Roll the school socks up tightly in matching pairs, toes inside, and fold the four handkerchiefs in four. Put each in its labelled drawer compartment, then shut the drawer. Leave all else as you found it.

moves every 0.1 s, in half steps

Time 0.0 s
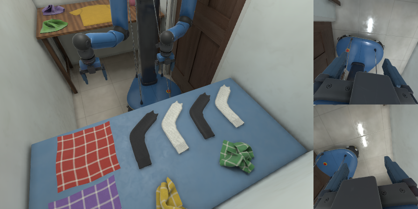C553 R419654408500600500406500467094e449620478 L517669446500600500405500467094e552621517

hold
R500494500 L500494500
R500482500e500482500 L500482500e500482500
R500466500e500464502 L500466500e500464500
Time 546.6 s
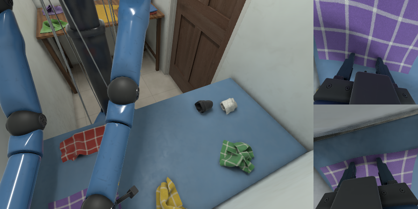C553 R419673235500600500464500593055e398609312 L467673255501600500459500591056e476592331

R500510500500500500490 L500510500499500502490
R500510500500500500490 L500510500499500502490
R500508500500500500490 L500510500500500500490
hold
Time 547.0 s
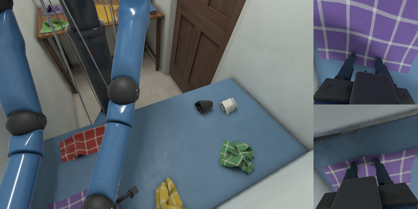C553 R419673235500600500465500593045e399609312 L466673255500600500459500591047e476592331

hold
R500510500500500500504 L501510503
R500510500500500500495 L501510503500500500493
R499508502501500498490
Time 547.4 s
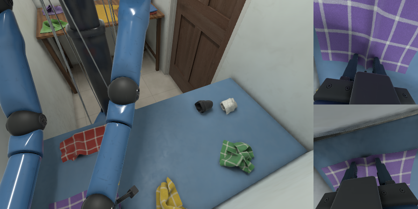C553 R419673235500600500464500593048e399609312 L466673255500600500459500591040e476592331

R499508502501500498490 L502512501
hold
R500510500500500500494 L502512501500500500493
hold
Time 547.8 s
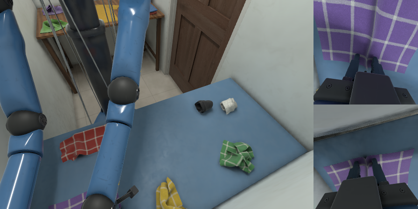C553 R419673235500600500465500594034e398610312 L467673255500600500459500591033e476592331

R500510500500500500492 L502510501500500500492
hold
R500508500 L500512500500500500503
hold
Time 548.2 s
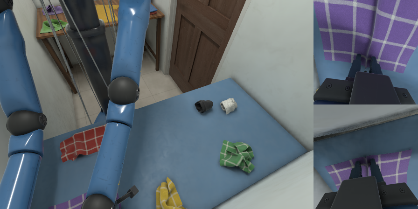C553 R419673235500600500465500594026e398610312 L466673255500600500459500591025e476592331

R501508498500500500493 L501512503500500500493
hold
L501512503502500501490
L501512503502500501490
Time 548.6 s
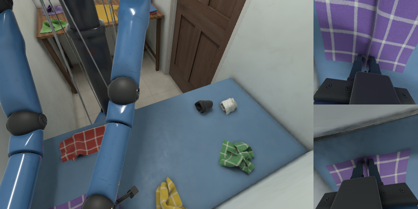C553 R419673235500600500465500594019e399610312 L467673255500600500459500591019e476592331

L501512503500500500490
hold
R500508500501500498503 L501512503502500501508
hold
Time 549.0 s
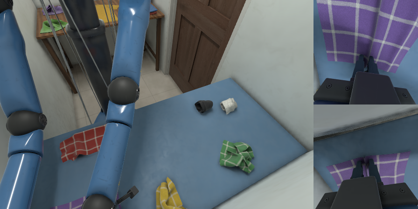C553 R419673235500600500465500594019e398610312 L467673255500600500459500591013e476592331

hold
hold
hold
R500508500502500501497
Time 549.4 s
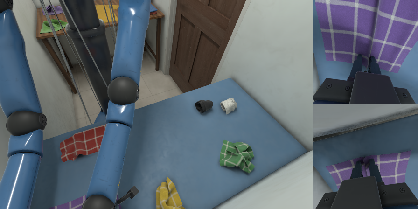C553 R419673235500600500465500594022e398610312 L467673255500600500459500591021e476592331

hold
R500508500500500500500
hold
hold
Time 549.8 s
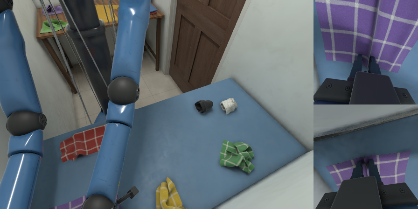C553 R419673235500600500465500594019e399610312 L467673255500600500459500591021e476592331

R498510499500500500493 L501512504500500500490
L501512504500500500490
R500508500 L501512504502500501490
hold
